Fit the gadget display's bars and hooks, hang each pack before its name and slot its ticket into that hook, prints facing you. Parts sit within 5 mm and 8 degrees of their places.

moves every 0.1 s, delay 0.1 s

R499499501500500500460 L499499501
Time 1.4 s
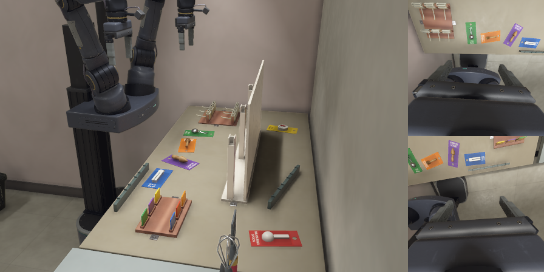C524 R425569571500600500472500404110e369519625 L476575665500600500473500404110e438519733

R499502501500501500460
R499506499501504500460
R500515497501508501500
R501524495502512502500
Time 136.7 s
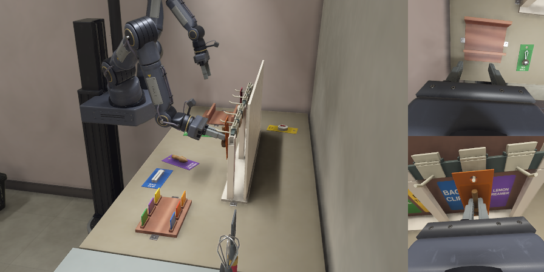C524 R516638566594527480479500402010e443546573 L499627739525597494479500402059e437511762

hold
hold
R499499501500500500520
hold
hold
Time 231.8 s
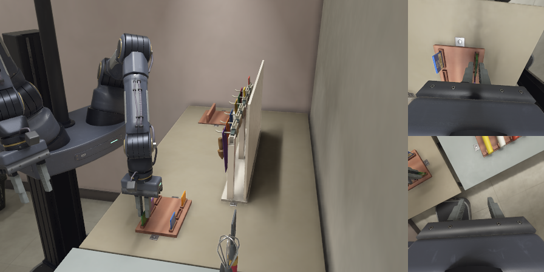C524 R393627449521597486445500416054e345512496 L450670489500600500402500521013e442555542

hold
L500499501500500500497
hold
L500499501500500500497
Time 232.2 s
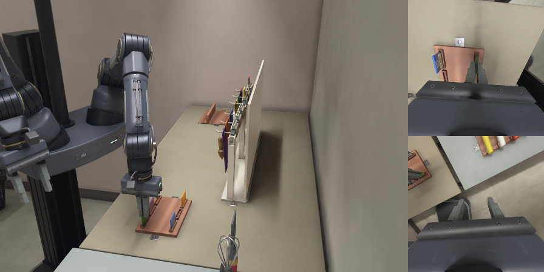C524 R393627449521597486445500416054e345512496 L450670489500600500402500521004e442554543

hold
hold
L500500502500500500507
hold
L500500503
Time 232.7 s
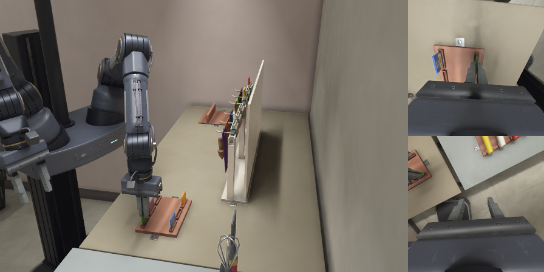C524 R393627449521597486445500416054e345512496 L450670489500600500402500521004e442554543

L501501503
L501501503
hold
hold
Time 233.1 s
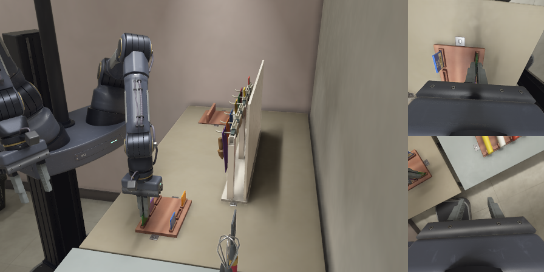C524 R393627449521597486445500416054e345512496 L451670489500600500402500521004e442554543

hold
hold
L499494502
L500486503
L505475504500500500500
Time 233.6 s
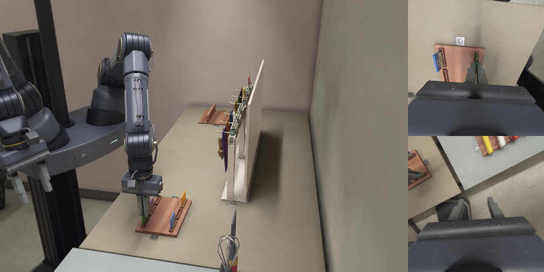C524 R393627449521597486445500416054e345512496 L451668489500600500402500521004e442554543

L511469507
L522465512
L532463518499500501500
L536464526
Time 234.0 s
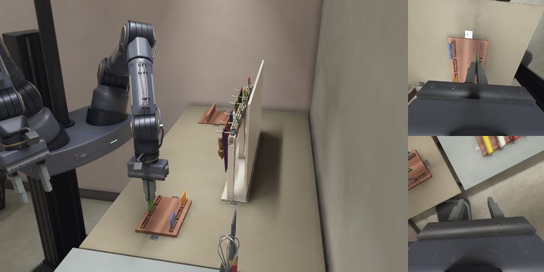C524 R393627449521597486445500416054e345512496 L457656492500600500402500521004e444546549

L535465532
L531468537
L528471541500500500500
L527472545499500500500
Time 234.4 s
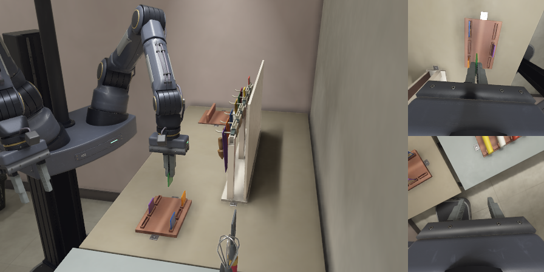C524 R393627449521597486445500416054e345512496 L471642506499600499402499521004e451536563

L525474548
L522476550
L521478551
L520479552
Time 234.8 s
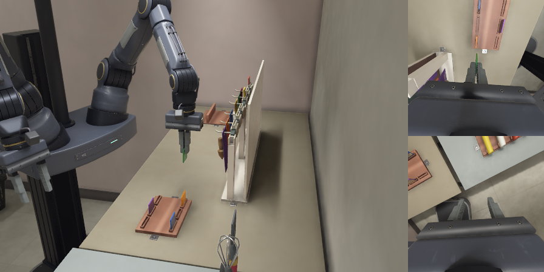C524 R393627449521597486445500416054e345512496 L481631525499600498402500521004e454526581

L519480552
L519481553
L519483553
L518484553
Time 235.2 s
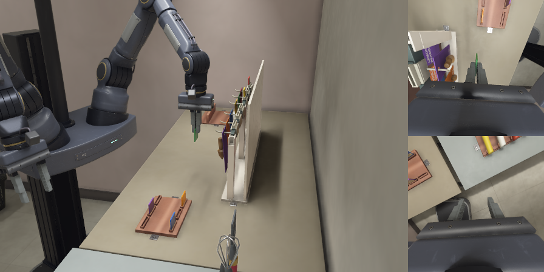C524 R393627449521597486445500416054e345512496 L490623547499600498402500521004e453520598

L519484554
L519485554500500500500
L518486553
L519486554
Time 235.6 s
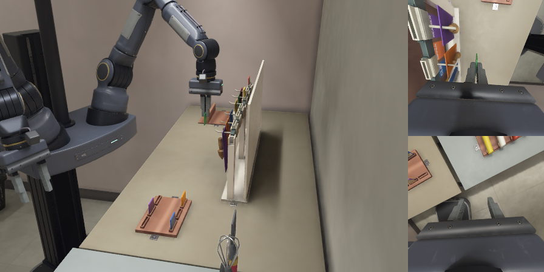C524 R393627449521597486445500416054e345512496 L498617569499600497402499521004e449517613

L520487554
L522487554
L522488553500500499500
L523489551
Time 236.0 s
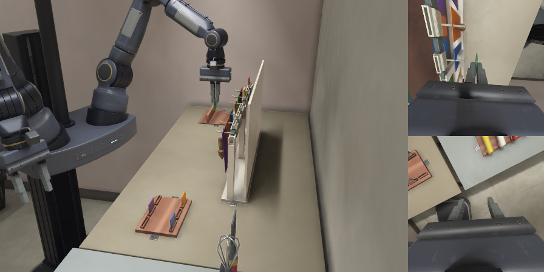C524 R393627449521597486445500416054e345512496 L507612591499600497402500521004e446516622

L524489552501500499500
L526489550501500499500
L528490550
L530491549501500498500
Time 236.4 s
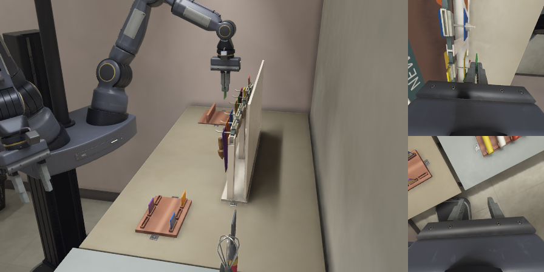C524 R393627449521597486445500416054e345512496 L518607613500600498402501521004e446517626

L533491547
L536491545500499498500
L536493541500499498500
L532497534
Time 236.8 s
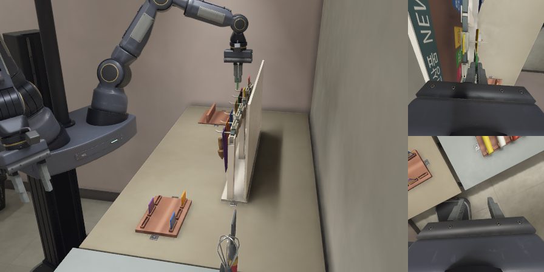C524 R393627449521597486445500416054e345512496 L532604632502600498402502521004e454522628

L525501526
L513506514501500499500
L505509505
L500507500
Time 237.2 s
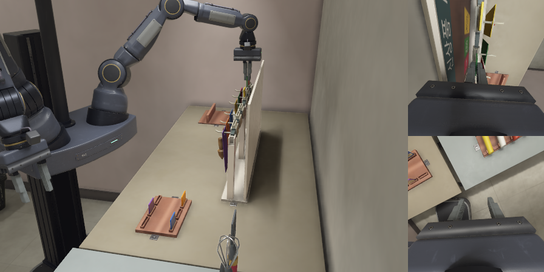C524 R393627449521597486445500416054e345512496 L541605641503600499402503521004e463530630

hold
hold
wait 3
L498498498
hold
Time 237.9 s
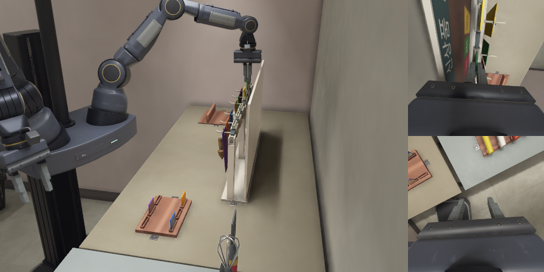C524 R393627449521597486445500416054e345512496 L541607641503600499402504521004e464530630

L498498499
hold
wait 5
L499500499
L499501498
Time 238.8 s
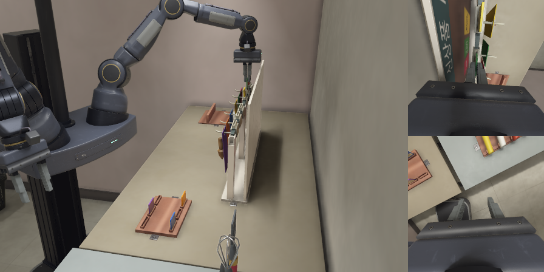C524 R393627449521597486445500416054e345512496 L541606640503600499402504521004e464530630

L499503497500500499500
L499504498
L498505500
L498505501
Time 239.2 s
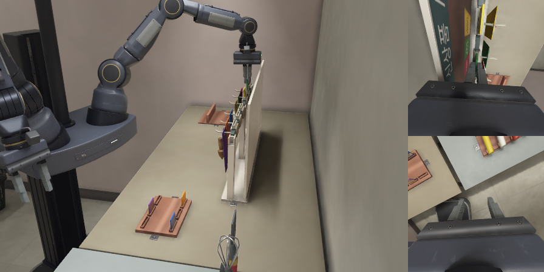C524 R393627449521597486445500416054e345512496 L541608639504600499402504521004e463530630

L497506501
L498505500
L499502500
L499501500
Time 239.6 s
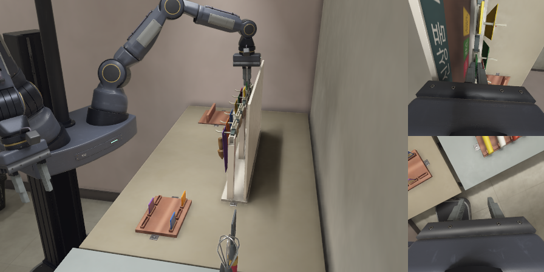C524 R393627449521597486445500416054e345512496 L541610640504600499402504521004e464530630

hold
hold
L499499500500500500518
hold
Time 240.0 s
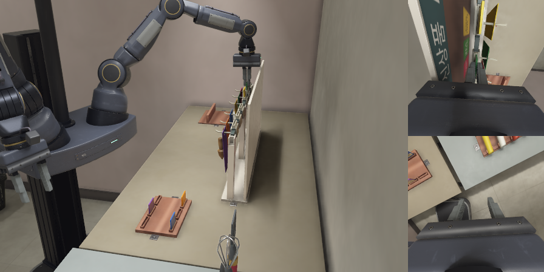C524 R393627449521597486445500416054e345512496 L541610640504600499402504521004e464530630

hold
hold
hold
hold
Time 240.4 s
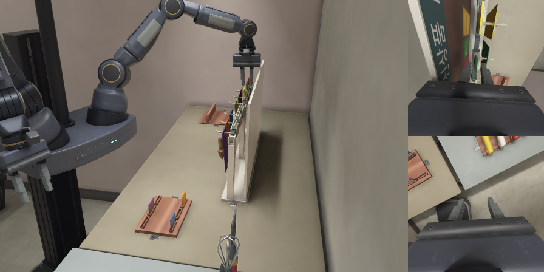C524 R393627449521597486445500416054e345512496 L541610640504600499402504521022e464530630

L499497500
L499493500
L498484500500500500508
L498473501
L498466501
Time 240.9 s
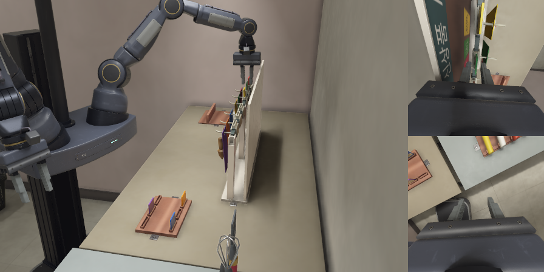C524 R393627449521597486445500416054e345512496 L541608640504600499402504521022e463529630

L498464500
L498468500
L499477500
L499487500
